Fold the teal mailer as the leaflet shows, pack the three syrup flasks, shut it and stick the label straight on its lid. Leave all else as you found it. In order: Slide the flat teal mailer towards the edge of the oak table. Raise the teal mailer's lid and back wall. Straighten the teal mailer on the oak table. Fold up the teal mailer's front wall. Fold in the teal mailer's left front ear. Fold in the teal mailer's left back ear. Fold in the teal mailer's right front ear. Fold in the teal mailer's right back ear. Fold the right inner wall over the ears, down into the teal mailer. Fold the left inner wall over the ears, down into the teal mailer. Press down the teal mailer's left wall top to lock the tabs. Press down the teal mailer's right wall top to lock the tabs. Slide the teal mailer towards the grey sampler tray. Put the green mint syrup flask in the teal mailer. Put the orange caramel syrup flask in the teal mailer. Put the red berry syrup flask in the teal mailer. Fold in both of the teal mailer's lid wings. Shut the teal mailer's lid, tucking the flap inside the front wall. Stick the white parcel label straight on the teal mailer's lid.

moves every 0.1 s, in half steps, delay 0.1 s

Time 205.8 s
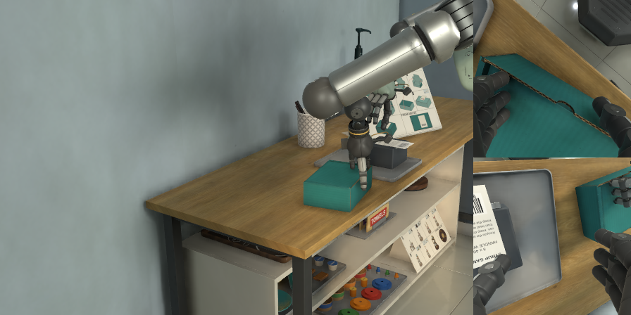C518 R615634739468589469438455435090t500445645i523553647m500553647r477553647e703531757 L589655678513596523492524403090t500555645i523447647m500447647r477451647e548576595

R551500493495536524500t500510500i500491500m500491500r500490500 L498448496496510502500t500491500i500510500m500510500r500508500e479450522
R556498493494538527500t500510500i500489500m500489500r500489500 L489444500497526503500t500490500i500511500m500511500r500508500e469424529
R557500495494540527500t500508500i500489500m500489500r500488500 L470452502498544505500t500492500i500512500m500511500r500510500e472422526
R552502494494540527500t500506500i500489500m500489500r500488500 L455464502497562508500t500494500i500512500m500512500r500511500e481436521
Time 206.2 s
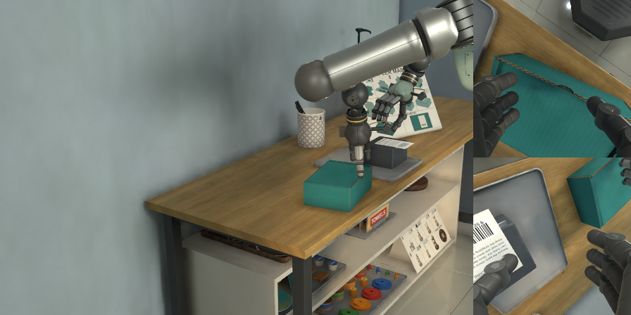C518 R626634738446581477432442454071t500454645i523543647m500543647r477542647e730536751 L587646678514597519473523406070t500546645i523458647m500458647r477458647e543563600

R549500492494540527500t500505500i500488500m500488500r500488500 L447470504498572510500t500494500i500512500m500512500r500511500e484430524
R549500492494538527500t500506500i500488500m500488500r500488500 L445470505499574512500t500493500i500512500m500512500r500512500e489430529
R551502491494538527500t500508500i500488500m500488500r500489500 L443468505499576512500t500492500i500512500m500512500r500512500e495442528
R551500493494540527500t500510500i500494500m500495500r500495500 L447470504499576512500t500490500i500512500m500512500r500512500e499448527
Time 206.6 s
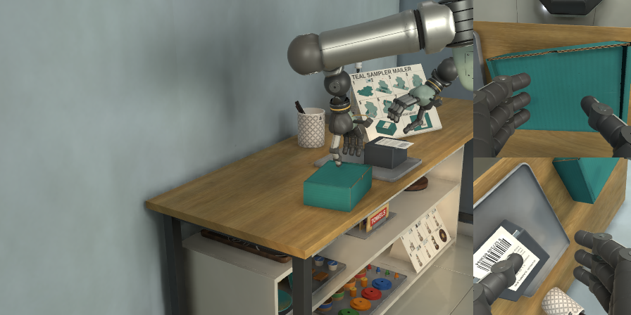C518 R636634737427568493435428477052t500460645i523529647m500529647r477528647e749538740 L575639679514598510426517435050t500540645i523472647m500472647r477472647e541549605

R553500492494540527500t500512500i500494500m500494500r500496500e534490474 L445470505499576512500t500489500i500512500m500512500r500512500e498432531
R551500493496540526500t500512500e509490491 L447470504499576512500t500488500i500512500m500512500r500512500e503434531
R551502493495542528500t500505499i500495499m500495499r500495499e493502505 L448470506499574512500t500487500i500506500m500506500r500506500e507432532
R551502491495542528500i500499500m500499500r500499500 L447470504499574512500t500487500i500506500m500506500r500506500e508430529
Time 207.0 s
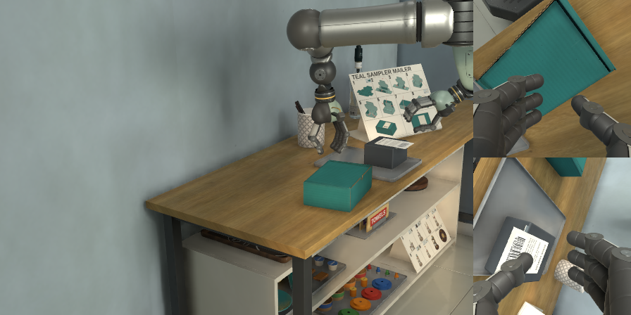C518 R647634737416553514446416499035t500471645i523524647m500524647r477524647e754537736 L563633681509600503401509487025t500527645i523484647m500484647r477484647e541535611

R549500492494540527500t500503500 L447468504500574511500t500487500i500504500m500504500r500504500
R549500492494540527500t500506499i500498500m500498500r500498500e463556521 L449470503499576512500t500497499i500503499m500503499r500503499
R538500492496532521500t500512497i500495498m500495498r500495498e471558513 L459476501500560509500t500491497i500507498m500507498r500507498
R522500495t500501500i500501500m500501500r500501500 L482488499500528504500t500497500i500501500m500501500r500501500
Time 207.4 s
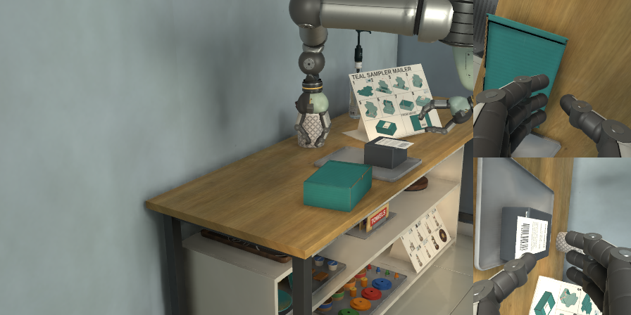C518 R657634736415539535464408515028t500476644i523522646m500522646r477521646e748546740 L552627682502600500407502538011t500518645i523489646m500489646r477489646e543525615

R505498498502506504500m500502500 Lt500498500
R497498497 L501500497t500493498i500503499m500502499r500503499
Lt500500501i500499500m500499500r500499500
Lt500499500i500499500m500499500r500500499
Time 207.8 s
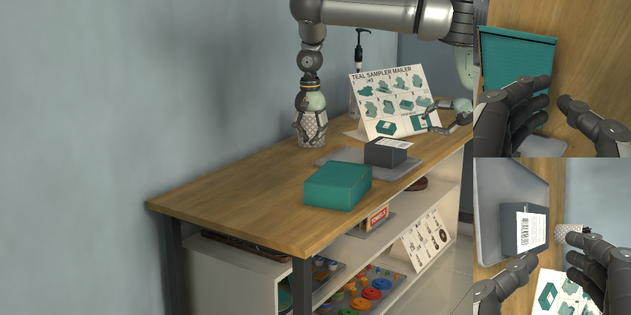C518 R658634736416538538466407515031t500475645i523524647m500523646r477524646e747548740 L551627682501600499408501540006t500513644i523490646m500490646r477490646e543524615

Lr500498501
R501498497
L501498493
hold
hold
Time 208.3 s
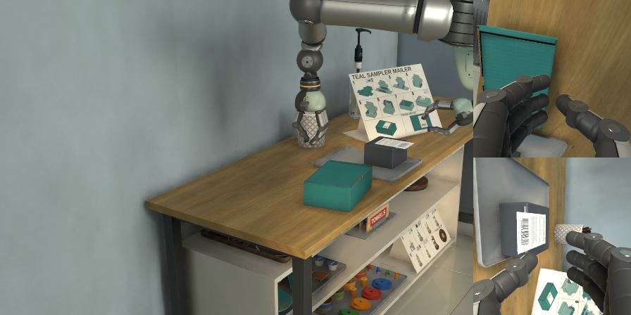C518 R658634736415538538466407515031t500475645i523524647m500523646r477524646e747548740 L552627682501600499408501540006t500513644i523489646m500489646r477489647e543524614

hold
R492526501
R482554504
R478562505
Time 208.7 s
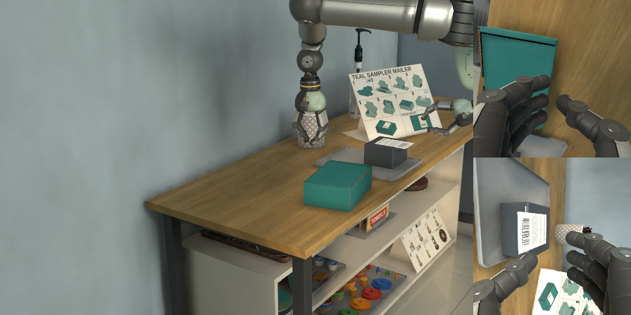C518 R657638737415538538466407515031t500475645i523524647m500523646r477524646e744554741 L552627681501600499408501540006t500513644i523489646m500489646r477489647e543524614

R480556504500500500500e472552501
R478548505
R476538506
R474526509
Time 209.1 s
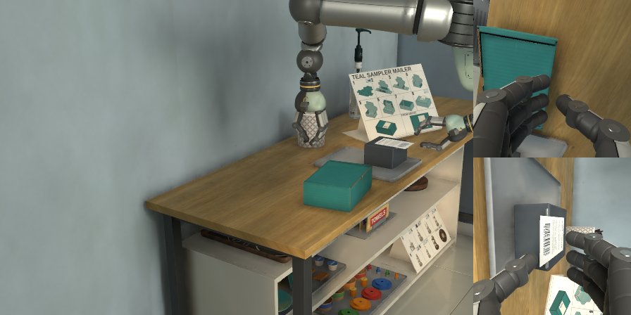C518 R652650738415537538466407515031t500475645i523524647m500523646r477524646e738563741 L552627682501600499408501540006t500513644i523489646m500489646r477489647e543524614

R474518509
R472514510
R474512509
R485508505
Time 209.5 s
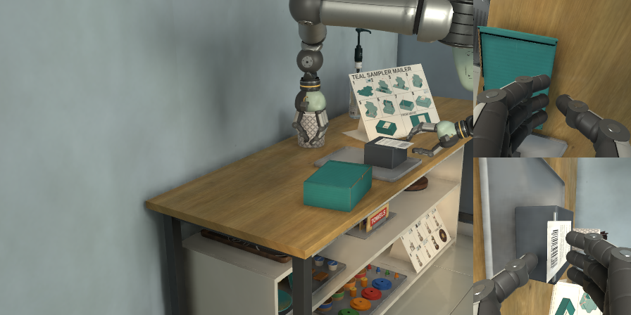C518 R645655741415537538466407515031t500475645i523524647m500523646r477524646e734567742 L552627682501600499408501540006t500513644i523489646m500489646r477489647e543524614

hold
hold
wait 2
Rt500504501i500498501m500498501r500498501
Rt500505501m500496500
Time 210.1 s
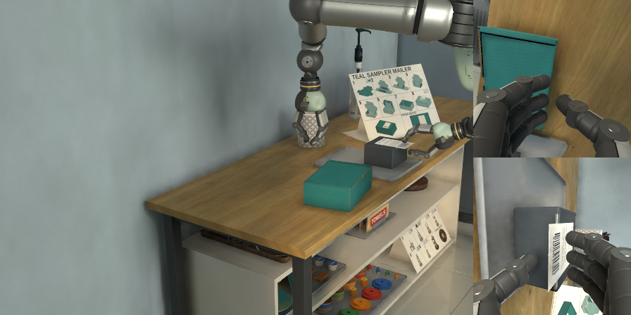C518 R644656742415538538466407515031t500475645i523524647m500523647r477524647e734567742 L552627682501600499408501540006t500513644i523489646m500489646r477489647e543524614

Rt500505500i500497501m500495499
Rt500506499i500496499m500494498r500497500
Rt500507499i500496500m500495499r500496500
Ri500496499m500496499
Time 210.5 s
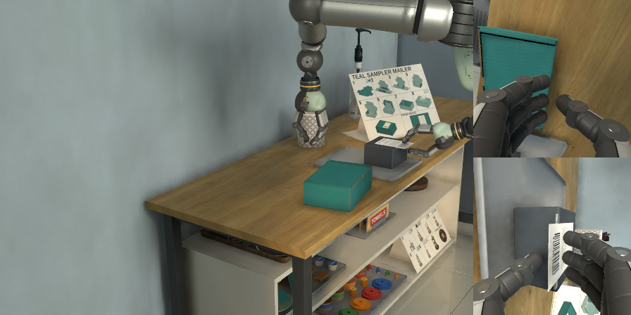C518 R644656742415538538466407515018t500481645i523520647m500517645r477520647e734567742 L552627682501600499408501540006t500513644i523489646m500489646r477489647e543524614

R499498498t500506499i500496500m500496500r500496500
Rt500506499i500496499m500496499r500496499
Rt500506498m500496499r500496499
Rt500506498m500496499
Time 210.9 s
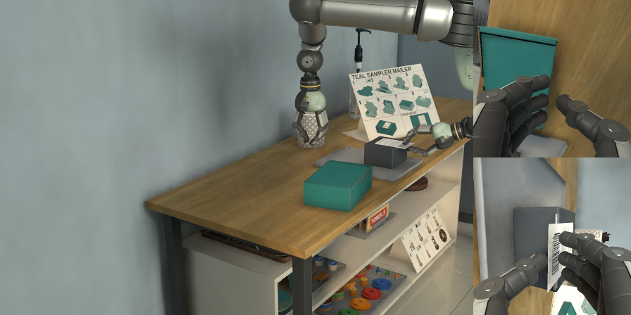C518 R644656742415538538466407515008t500488644i523516647m500513645r477516647e734567742 L552627682501600499408501540006t500513644i523489646m500489646r477489647e543524614

Rt500506499i500499500m500496500
Rt500505499m500496499
Rt500505499m500496499
Rt500506498m500495498
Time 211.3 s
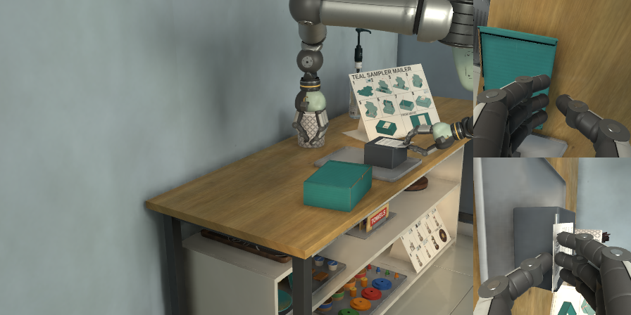C518 R644656742415538538466407515000t500493643i523515647m500510644r477515646e734567742 L552627682501600499408501540006t500513644i523489646m500489646r477489647e543524614

Rt500505499
hold
R501496497
R501484497t500505499
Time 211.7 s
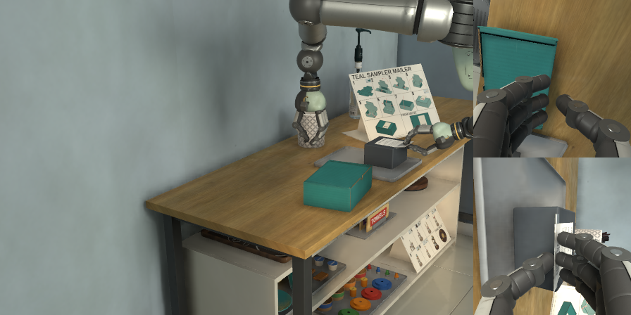C518 R644655742415537538466407515000t500494643i523515647m500510645r477515646e734567742 L552627682501600499408501540006t500513644i523489646m500489646r477489647e543524614

R499468498
R500456496t500506498
R502446495t500506497
R503438497t500506496
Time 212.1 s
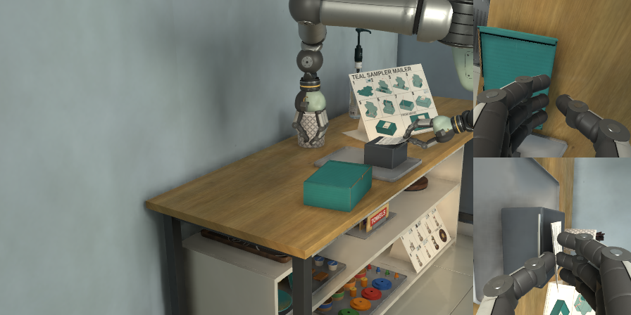C518 R644647742415538538466407515000t500496643i523515647m500510645r477515646e738561742 L552627682501600499408501540006t500513644i523489646m500489646r477489647e543524614

R505432496
R508424494
R514418492
R517416490
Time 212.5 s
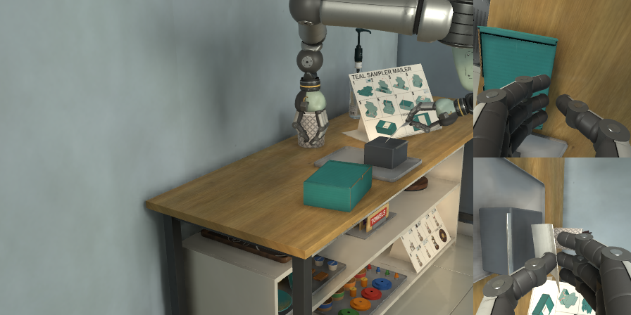C518 R646631741416538538465407515000t500497642i523515647m500511645r477515646e746548741 L552627682501600499408501540006t500513644i523489646m500489646r477489647e543524614

R517420490
R511450491
R502482495
hold
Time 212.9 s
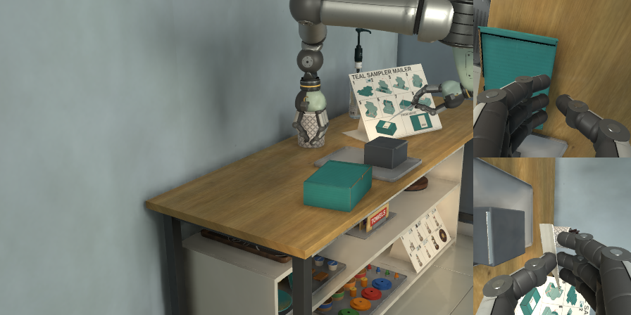C518 R648620739415538538465407515000t500497642i523515647m500511645r477515646e752538738 L552627681501600499408501540006t500513644i523489646m500489646r477489647e543524614

R500500500
hold
hold
hold
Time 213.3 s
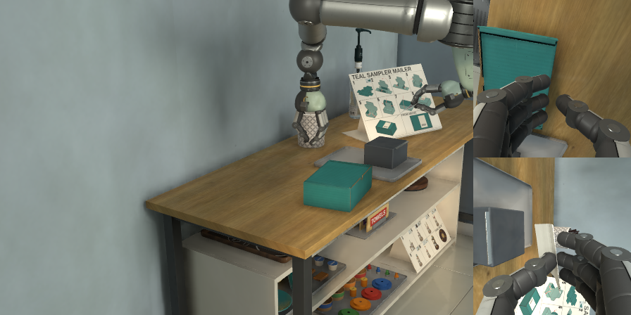C518 R648620740415538538466407515000t500497642i523515647m500511645r477515646e752538738 L552627682501600499408501540006t500513644i523489646m500489646r477489647e543524614

R503500497
R503500497
hold
hold
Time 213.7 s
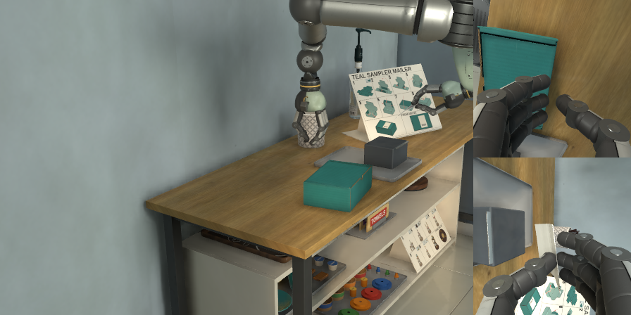C518 R649620740415538538466407515000t500497642i523515647m500511645r477515646e752538738 L552627682501600499408501540006t500513644i523489646m500489646r477489647e543524614

R469504465501498502500 L501498508
R439508435499496503500 L504498520
R428510425497494503500e435588526 L504498524
R428512425500494504500e427592523 L504498524
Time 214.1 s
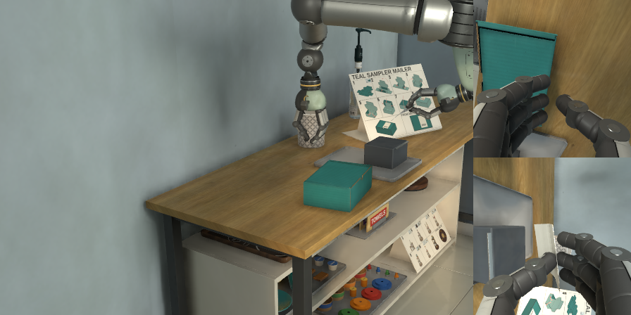C518 R638622729414537535467407515000t500497642i523515647m500511645r477515646e744551742 L552627686501600499408501540006t500513644i523489646m500489646r477489647e545525618

R429510424500496504500 L506500519
R431512423499496503500 L507502516
R430510421499494503500 L509504511
R429512422499494503500 L508504508
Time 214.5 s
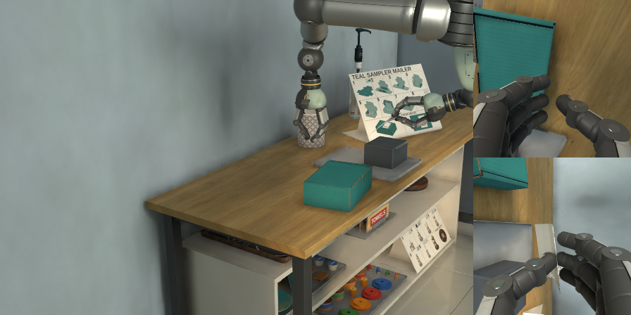C518 R623625713411534531469406515000t500497642i523515647m500511645r477515646e728571742 L554627690501600499408501540006t500513644i523489646m500489646r477489647e547525622

R430512426500496504500e434588470 L510506507
R430510426498496505500e447586458 L510506507
R432510425497496503500e450580452 L509506505
R431512423499494503500 L509506505
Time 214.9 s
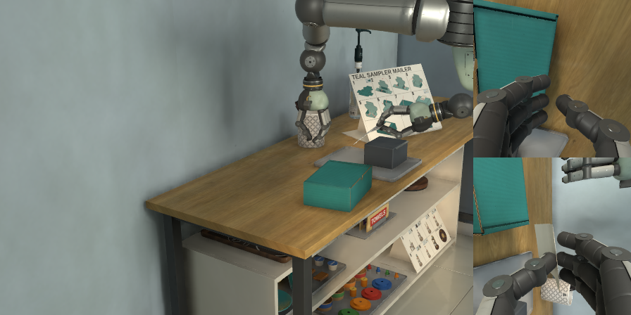C518 R607628697409532528471405515000t500497642i523515647m500511645r477515646e715591734 L555629692501600499408501540006t500513644i523489646m500489646r477489647e548527624

R430512426499494503500 L510506507
R433514431499494503500 L510506507
R441522445500496504500 L510506507
R452530465503498507500e451524473 L510506507
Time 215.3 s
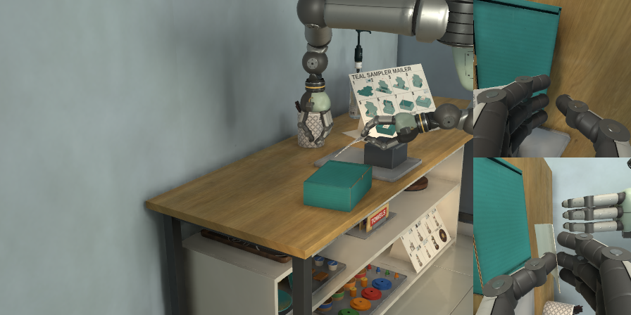C518 R592632683408530524473405514000t500497642i523515647m500511645r477515646e702602723 L557631694501600499408501540006t500513644i523489646m500489646r477489647e549528627

R464540488504498509500 L510506507
R471546504504498509500 L510506507
R487530506 L511506506
R498508501501500502500 L511504506
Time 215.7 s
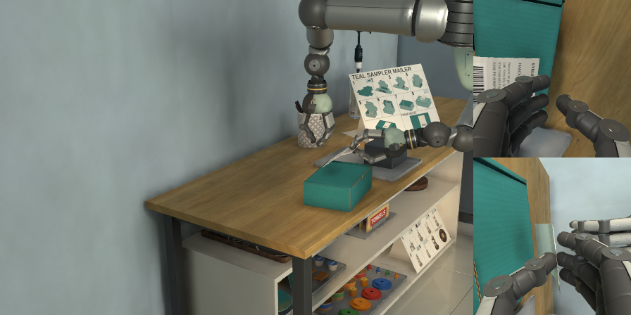C518 R586640682406524524479403512000t500497642i523515647m500511645r477515646e697605720 L559632695501600499408501540006t500513644i523489646m500489646r477489647e551529629

hold
L502500499
hold
hold
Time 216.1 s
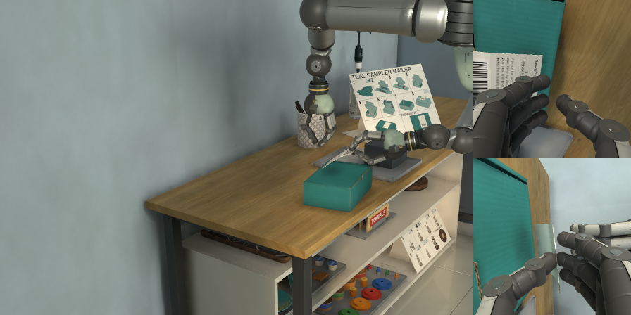C518 R586640682406523524479403511000t500497642i523515647m500511645r477515646e697605720 L560633696501600499408501540006t500513644i523489646m500489646r477489647e551530629

hold
R502498499
hold
R501498502
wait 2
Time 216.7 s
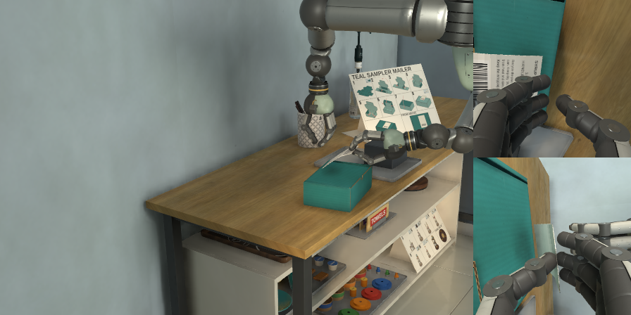C518 R586640683406523524479403511000t500497642i523515647m500511645r477515646e697604720 L560633696501600499408501540006t500513644i523489646m500489646r477489647e551530629

R501498497
hold
R499502498 L503504497
R497512499501500502500 L505516496
R497518499 L507526495
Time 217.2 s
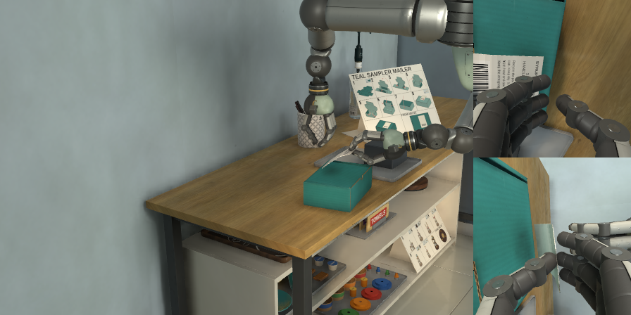C518 R585641683406523524479403511000t500497642i523515647m500511645r477515646e697605720 L560635696501600499408501540006t500513644i523489646m500489646r477489647e551531629

R498518501502500504500 L508530494
R496516502 L508528494
R496518502501498502500 L507528495
R497514499503498501500 L507528495
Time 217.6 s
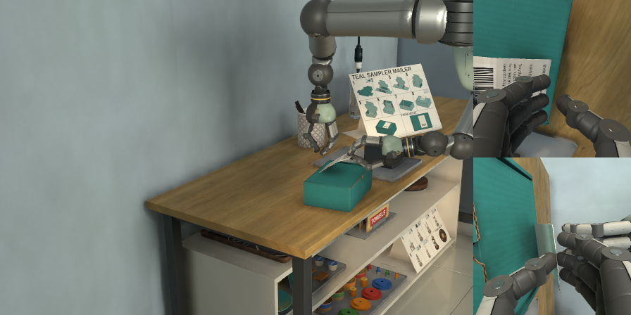C518 R584645684405521524481402510000t500497642i523515647m500511645r477515646e697606719 L562641695501600499408501540006t500513644i523489646m500489646r477489647e552535630

L507528495
L507526495
L505524496
L505524496
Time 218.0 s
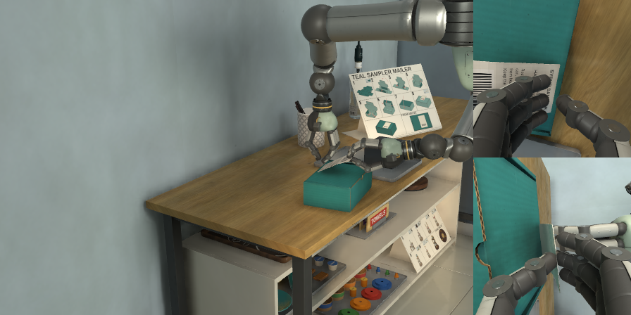C518 R584646683405520524481402510000t500497642i523515647m500511645r477515646e696606718 L563647695501600499408501540006t500513644i523489646m500489646r477489647e552539631

L505524496
L503524497e507512512
L503524497
L504518498
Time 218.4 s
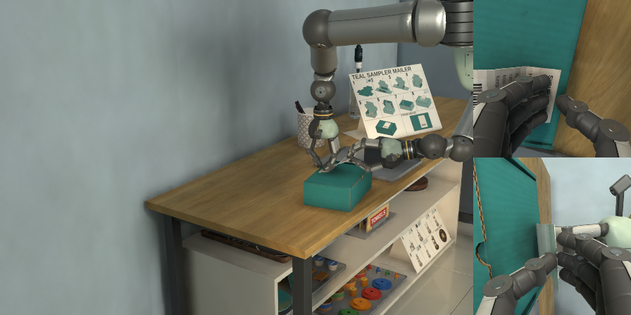C518 R584646684405521524481402510000t500496642i523515647m500511645r477515646e696606719 L563653695501600500408501540006t500513644i523489646m500489646r477490646e553541632

hold
Lt500499501i500499501m500499501r500498501
hold
Lr500497501
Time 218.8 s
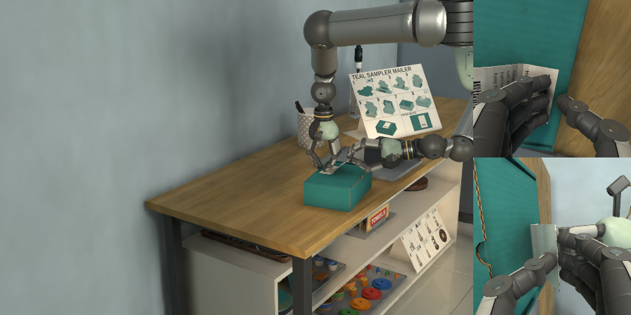C518 R584646684405521524481402510000t500496642i523515647m500511645r477515646e696606719 L564653695501600500408501540006t500514645i523490646m500490646r477490646e553542632

Rt500501500m500497499 Li500498501
Rt500499500m500499500 Lm500498501
Ri500501500m500501500r500501500 Lr500496502
Lt500499500
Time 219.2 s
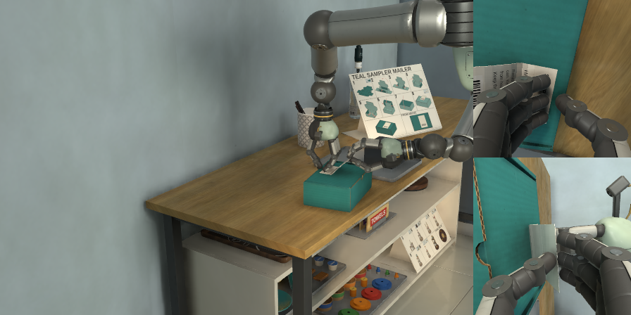C518 R584646683405520524481402510000t500495643i523515647m500511645r477515646e696606719 L563653695501600500408501540006t500513645i523489646m500489646r477489646e553542632

Rt500499500i500502500m500502500r500502500 Lm500498502
Rt500499500i500502500r500502500
Rt500494500i500505500m500505500r500505500 Li500498502
Rt500486501i500505500m500506501r500505500
